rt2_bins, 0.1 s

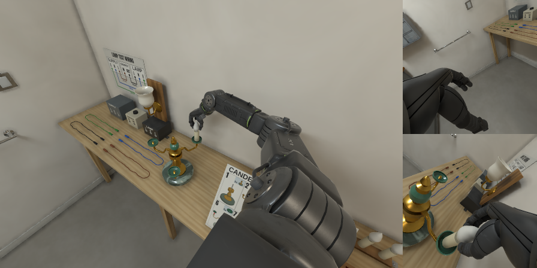R 519 -573 1065, -4 -1 -100, 100 -1 -4, 24, tips 12 19 104, 20 55 106, 5 55 105, -9 34 54, -18 33 49. L 403 300 1098, 0 -27 -96, -100 -1 0, 65, tips 13 -1 104, 20 -78 106, 5 -78 105, -8 -34 55, -18 -33 50. Base. Head -53 41. Camera 105 -68 1594, 45 -60 -66, -79 -61 0

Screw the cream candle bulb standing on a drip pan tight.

0 128 128 128 128 128 88 230 128 128 128 127 127 128 128 128 128 128 128 128 129 128 127 128 128 128 128 128 128 49 128 128 128 128 128 128 128 128 128 128 128 128 128 128 128 128 128 128 128 128
